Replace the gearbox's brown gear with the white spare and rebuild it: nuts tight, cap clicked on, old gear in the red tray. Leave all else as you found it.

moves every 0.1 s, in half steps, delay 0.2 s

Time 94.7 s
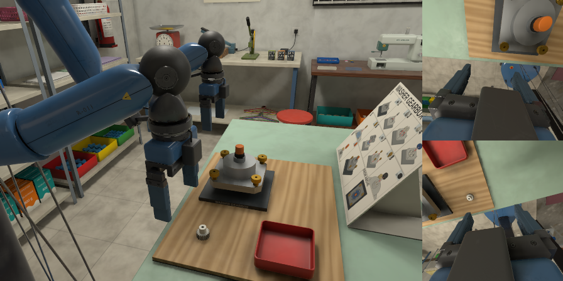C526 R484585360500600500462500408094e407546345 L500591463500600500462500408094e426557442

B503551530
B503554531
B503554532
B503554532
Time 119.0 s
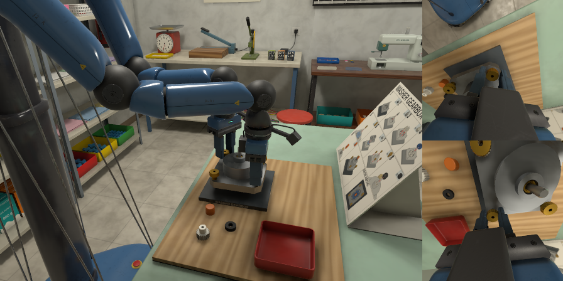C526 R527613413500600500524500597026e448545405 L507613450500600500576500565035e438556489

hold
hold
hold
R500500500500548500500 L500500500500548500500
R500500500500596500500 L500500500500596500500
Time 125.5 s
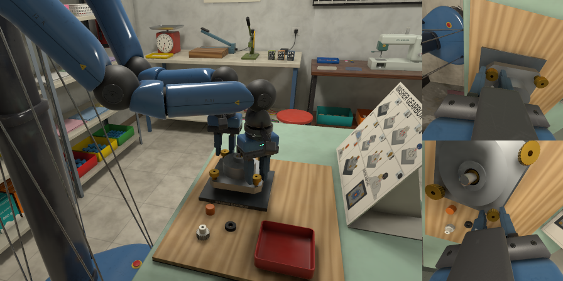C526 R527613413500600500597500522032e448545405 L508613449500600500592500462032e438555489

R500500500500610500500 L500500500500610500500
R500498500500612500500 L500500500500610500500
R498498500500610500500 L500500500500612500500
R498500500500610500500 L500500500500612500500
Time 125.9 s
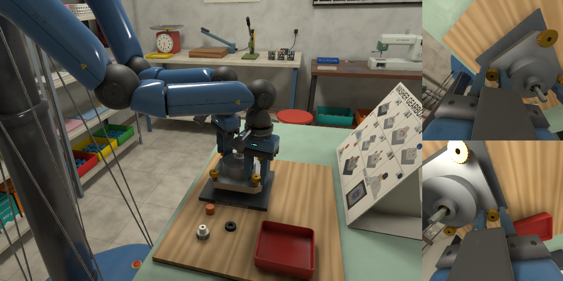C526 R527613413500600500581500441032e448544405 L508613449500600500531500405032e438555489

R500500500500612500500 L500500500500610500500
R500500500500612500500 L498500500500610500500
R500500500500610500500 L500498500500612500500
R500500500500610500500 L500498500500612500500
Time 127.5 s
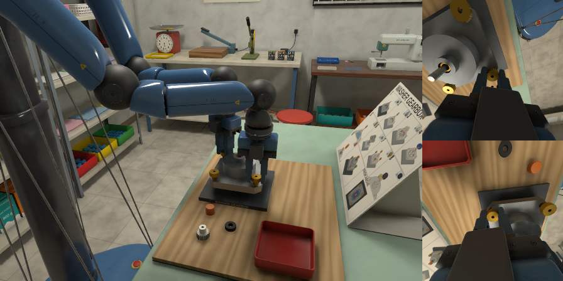C526 R527613413500600500403500523026e448545405 L507613450500600500435500576025e438556489

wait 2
R500500500500452500500 L502498500500452500500
R500500500500404500500 L502498500500406500500
R500500500500390500500 L500498500500390500500
R500500500500390500500 L500498500500388500500
R500500500500390500500 L500498500500388500500
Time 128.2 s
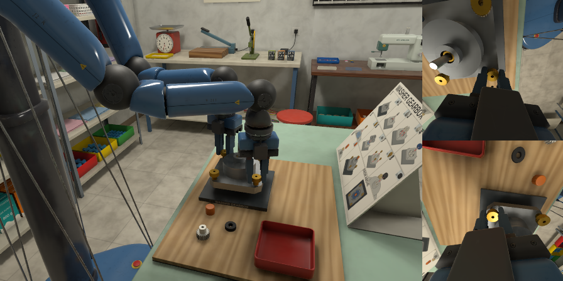C526 R527613413500600500401500487026e448544405 L507613450500600500413500548025e438556489

R500500500500388500500 L500498500500390500500
R500500500500388500500 L500498500500390500500
R498500500500390500500 L500498500500388500500
R498500500500390500500 L500498500500388500500
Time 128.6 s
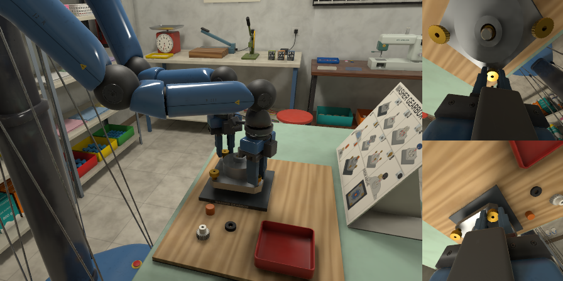C526 R527613413500600500445500417026e448545405 L507613450500600500406500465025e438556489

R498500500500388500500 L500498500500388500500
R498500500500388500500 L500498500500390500500
R500500500500388500500 L500498500500390500500
R500500500500390500500 L500498500500390500500
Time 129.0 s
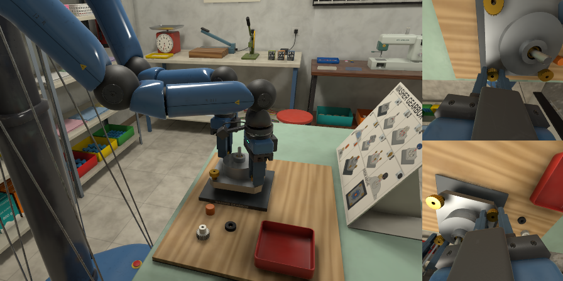C526 R527613413500600500526500404026e448545405 L507613450500600500465500406025e438556489

R500500500500390500500 L500498500500388500500
R500500500500390500500 L500498500500388500500
R500500500500388500500 L500498500500388500500
R500500500500388500500 L500498498500390500500
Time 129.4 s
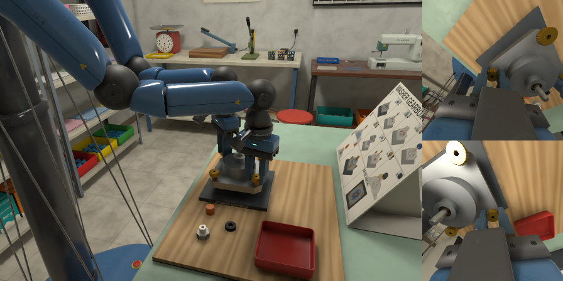C526 R527613413500600500590500456026e448544405 L507613450500600500548500412025e438555489

R500500500500388500500 L500498498500390500500
R500500500500390500500 L500498498500390500500
R500500500500390500500 L500498498500388500500
R500500500500388500500 L500500500500388500500
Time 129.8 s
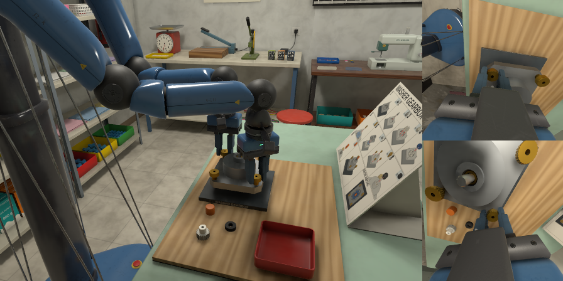C526 R527613413500600500592500540026e448544405 L507613450500600501598500478025e438555489

R500498500500396500500 L500498500500396498500
R500494500500438500500 L500494500500438498500
R500490500500478500500 L500492500500480500500
L500494500
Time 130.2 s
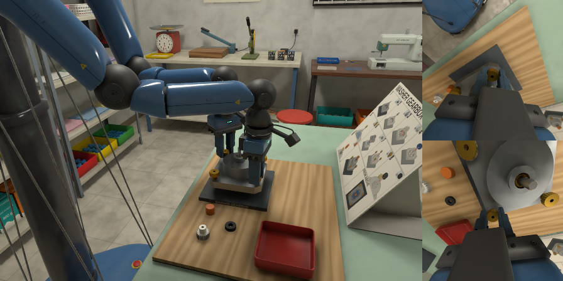C526 R527613413500600500532500595026e448544405 L507613450500600500582500558025e438555489

hold
hold
R498490500 L500490500
R498480500500504500500 L500480500500502500500
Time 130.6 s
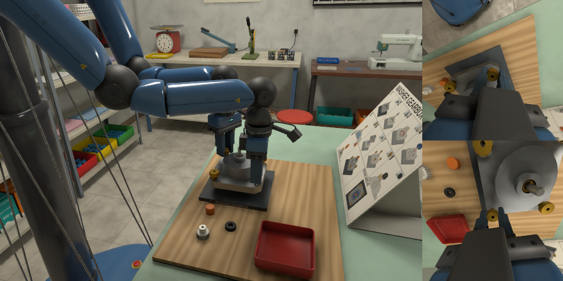C526 R527612413500600500523500597026e448544405 L507612450500600500576500565025e438555489

R500476500500524500500 L500476500500518500500
R500476498500548500500 L500476500500538500500
R497480494500576500500 L500482504500560500500
R495488490500598500500 L503486508500576500500
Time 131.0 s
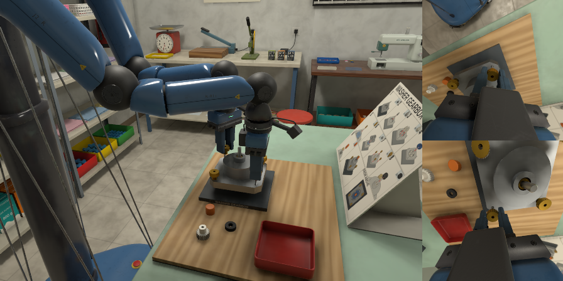C526 R527608413500600500531500595026e447545405 L508608450500600500580500560025e438555489

R493494485500606500500 L505494514500582500500
R488502477500608500500 L508500519500584500500
R486508473500608500500 L508506523500586500500
R485516471500608500500 L508510523500586500500
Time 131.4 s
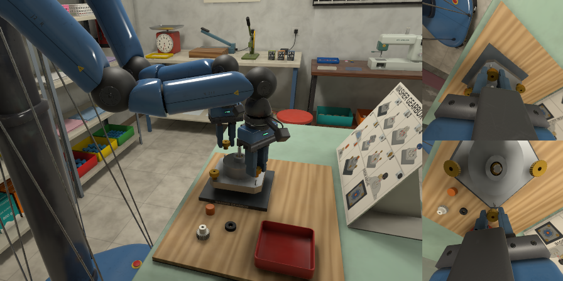C526 R526605411500600500584500554026e446546404 L508605451500600500599500511025e439555489

R487522471498608500500 L508516523500584500500
R485528469500608500500 L510520525500586500500
R485532471500608500500 L511526527500586500500
R485534471500608500500 L510528525500584500500
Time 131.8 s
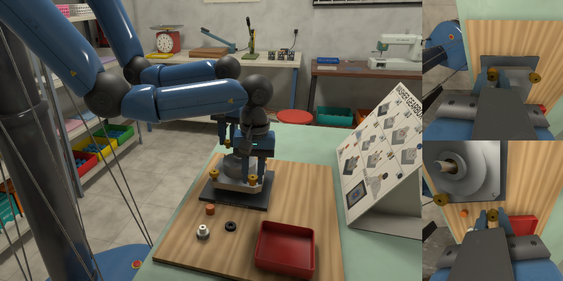C526 R523609405500600500596500473026e443548401 L510608456500600500585500448025e439556491

R488536475500608500500 L508530525500584500500
R490536479500604500500 L510530523500586498500
R493534485500586500500 L508532521500586498500
R495532492500560500500 L508532517502582500500
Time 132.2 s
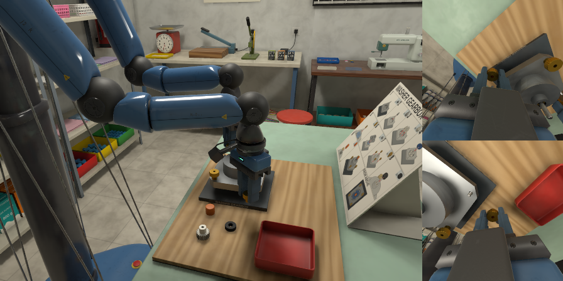C526 R520617398500600500545500411026e440550399 L513614462499600500535500407025e439556493

R498530498500532500500 L505530512502568500500
R500524498 L503528508500548500500
R498518500 L500526504500526500500
R498512500500500500512 L500520500
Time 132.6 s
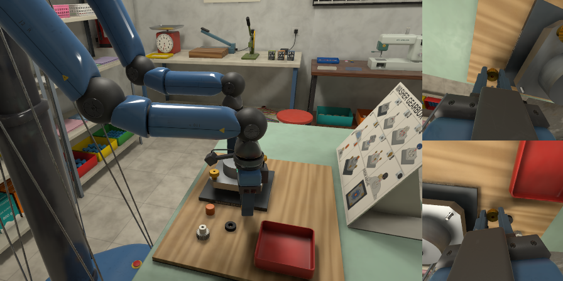C526 R519624396499600500499500400026e441549398 L514622466500600501476500403025e440556494

L498516500
R500500500 L498512500498500498513
hold
hold
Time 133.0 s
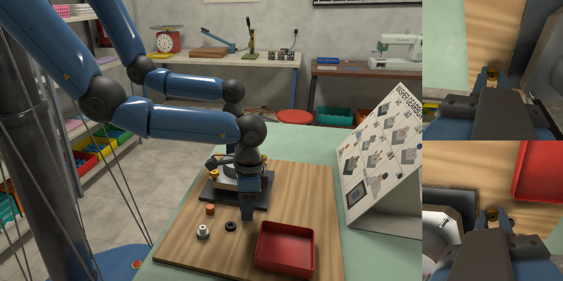C526 R519627396499600500498500400026e441549398 L515627466500600501465500406025e441555494

hold
hold
hold
hold
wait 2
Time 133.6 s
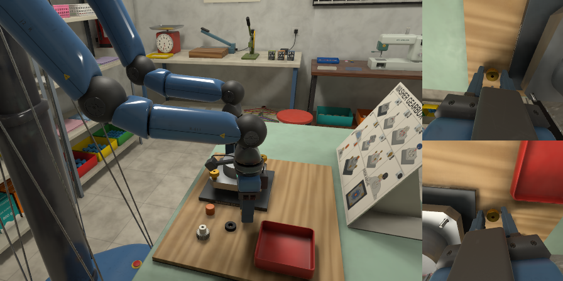C526 R519627396499600500498500400038e442549398 L514627466500600500465500406038e440556494

hold
R500490500 L500488498
R500478500500504500500 L500478498500504500500
R500470500500522498500 L498470500502522500500
R498466502500542500500 L500464500502546500500
R493460509500566500500 L507458491500576500500
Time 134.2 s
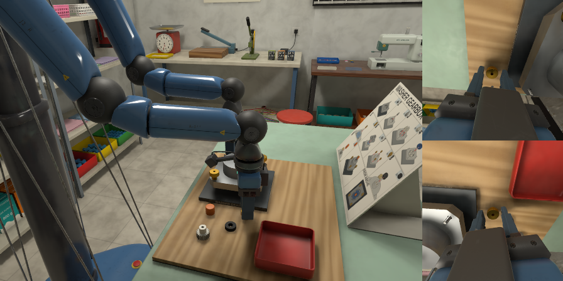C526 R519624396500600500494500400038e441549398 L514624466500600500462500408038e440556494

R486458517500586500500 L516456480500598500500
R475460530500592500500 L525458470500606502500
R468460543500594500500 L532458459500608502500
R460462550500594502500 L540460450500608500500
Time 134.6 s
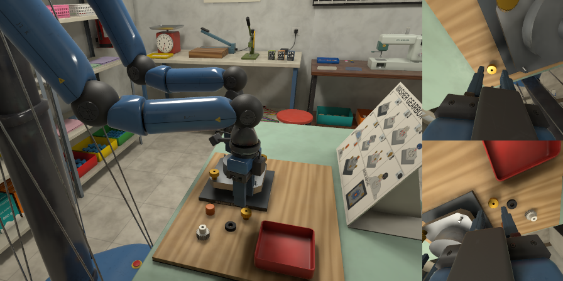C526 R516616399500600500443500418038e437551399 L517615463500600500415500447038e441555493

R457464554500594502500 L543464446500606498500
R457470556500596500500 L545468444500608498500
R457476554502596500500 L543476446500608500500
R462486548502594500500 L540486452500608500500
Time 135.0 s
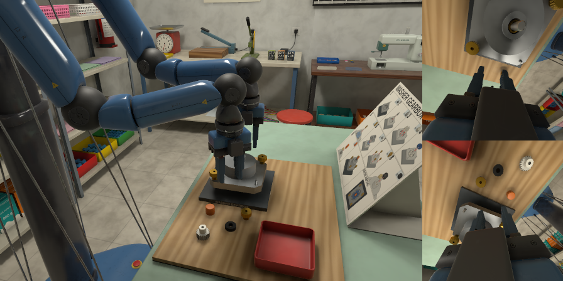C526 R508607410500600500403500476038e429555402 L526607452500600500404500527038e452549486

R469494539500594500500 L533494461500608500500
R478502528500596502500 L522502474500608498500
R488510517502592502500 L513508485498604498500
R495520509500574500500 L505518493500584500500
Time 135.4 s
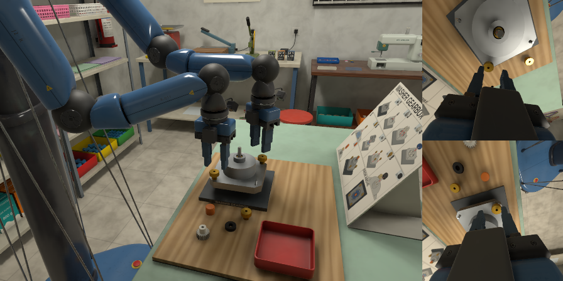C526 R500604420501600500412501548038e423557404 L534605442499600500456499590038e463539479

R498526502500552500500 L502526498500560500500
R500528500500528500500 L498530498500532500500
R500526498500510500462 L500526500500510498462
R500520500 L500520500
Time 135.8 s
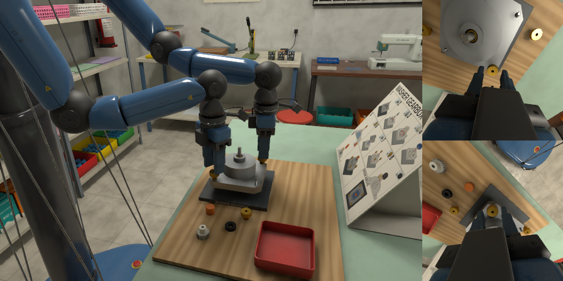C526 R499609422500600500446500584038e421558405 L535609441499600500512500599038e466536477

R500512500 L500512500
R500506500 L500504500
hold
hold
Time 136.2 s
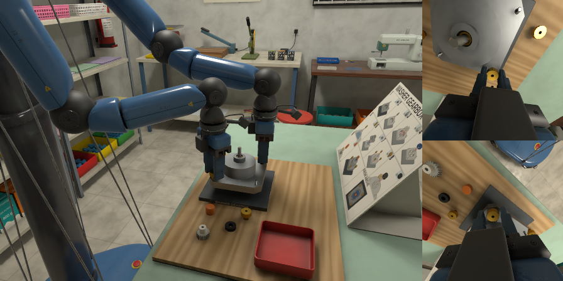C526 R499613422500600500448500585028e421558405 L535613441500600500513500599026e466535476

hold
hold
R500500500500452500500 L500502500498452500500
R500500500500404500500 L500502500498404500500
R500500500500390500500 L500502498500388500500
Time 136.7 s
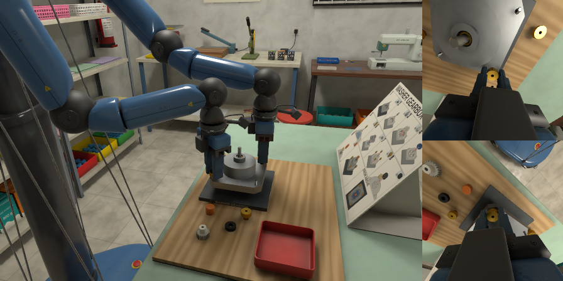C526 R499613422500600500448500585026e421558405 L535613441500600500513500599026e466535476

R500500500500388500500 L500502498500386500500
R500500500500388500500 L500502498498386500500
R500500500500388500500 L500502498498388500500
R500500500500388500500 L500502498500388500500
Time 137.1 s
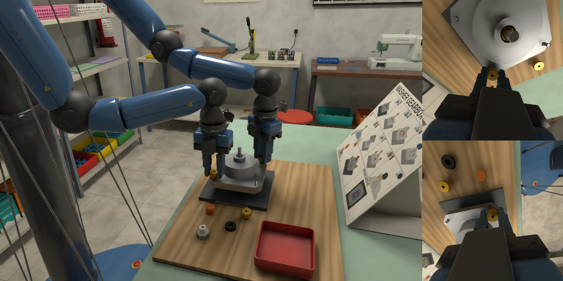C526 R499613422500600500403500523026e421558405 L535613441500600500439500579026e466535476

R500500500500388500500 L500502498500388500500
R500500500500388500500 L500502498498388500500
R500500500500388500500 L500502498498386500500
R500500500500388500500 L502502498500386500500
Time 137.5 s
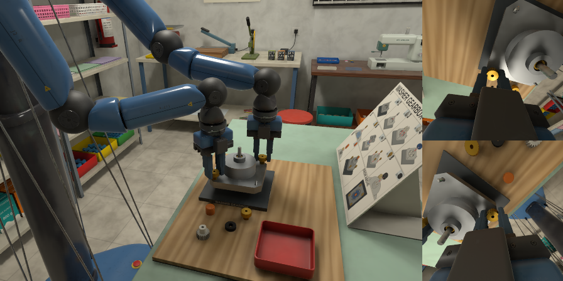C526 R499613422500600500419500441026e421558405 L535613441500600500400500506026e466535476

R500500500500388500500 L502502498500386500500
R500500500500388500500 L502502498500386500500
R500500500500388500500 L502502498500388500500
R500500500500388500500 L502502498500388498500
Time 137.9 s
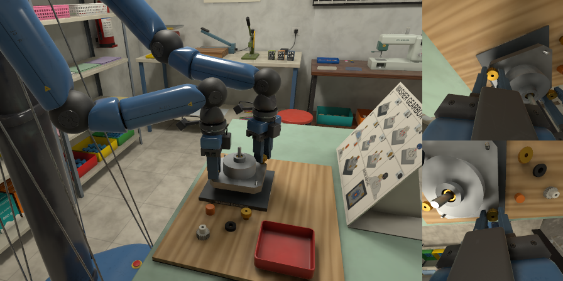C526 R499613422500600500493500400026e421558405 L535613441500600500431500428026e466535476

R500500500500388500500 L502502498500386498500
R500500500500388500500 L502502498500386498500
R500500500500388500500 L502502498500388500500
R500500500500388500500 L502502498500388500500
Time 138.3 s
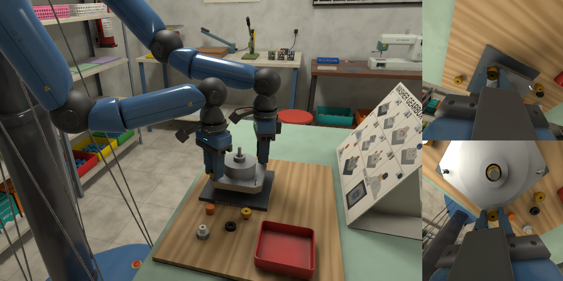C526 R499613422500600500571500429026e421558405 L535613441500600500510500400026e466535476

R500500500500388500500 L502502498500386498500
R500500500500388500500 L502502500500388498500
R500500500500388500500 L502502500500388500500
R500500500500390500500 L502502500498386500500
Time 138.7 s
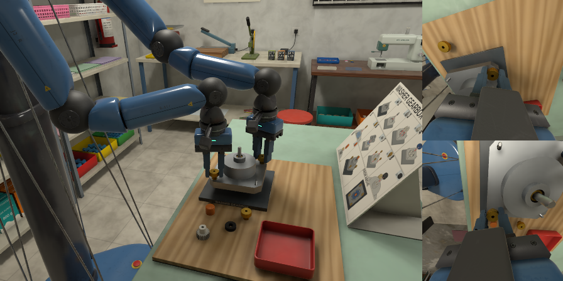C526 R499613422500600500600500508026e421558405 L535613441500600501582501443025e466535476

R500500500500388500500 L502502498500386498500
R500500500500388500500 L500502498500388500500
R500500500500396500510 L500502498500396500510
R500500500500436500506 L500502500500434500507
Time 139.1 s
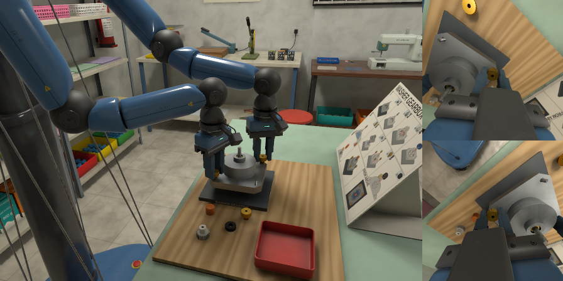C526 R499613422500600500559500581026e421558405 L535613441500600500597500525025e466535476

R500500500500478500500
hold
hold
L500498500
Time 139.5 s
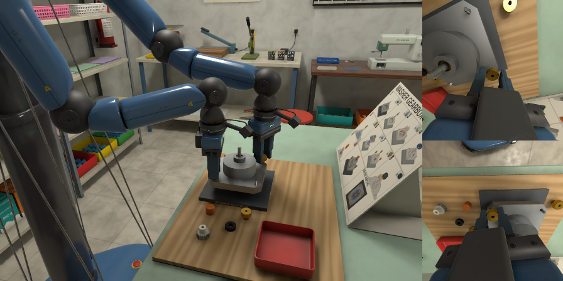C526 R499613422500600500513500599030e421558405 L535613441500600500573500568035e467535476

R500500500500508500500 L500498500500506500500
R500500500500548500500 L500498500500546500500
R500498500500590498500 L500500500500590500500
R500498500500608500500 L500500500500608500500
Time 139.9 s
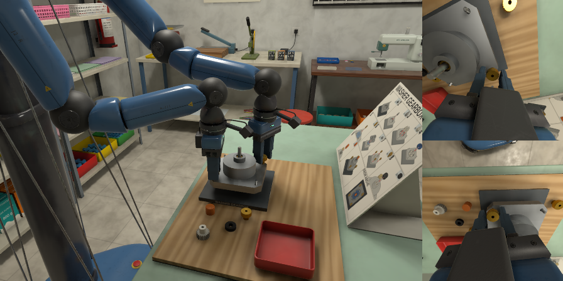C526 R499613422500600500515500599032e421558405 L535613441499600500574500567032e467535476

R498500500500610500500 L500498500500610500500
R500500500500612500500 L500498500500610500500
R500500500500612500500 L498500500500612500500
R500500500500610500500 L498500500500612500500
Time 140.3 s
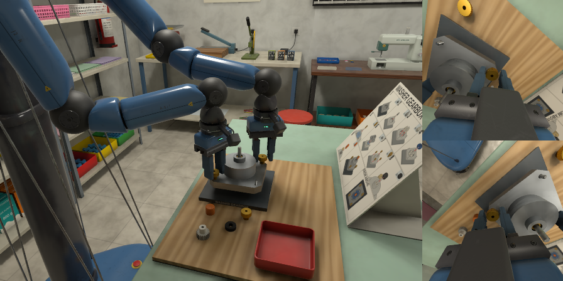C526 R499613422500600500579500561032e421558405 L535613441500600501600500497032e467535476

R498500500500610500500 L500500500500612500500
R498500500500612500500 L500500500500610500500
R500500500500612500500 L500500500500610500500
R500500500500610500500 L500500500500610500500
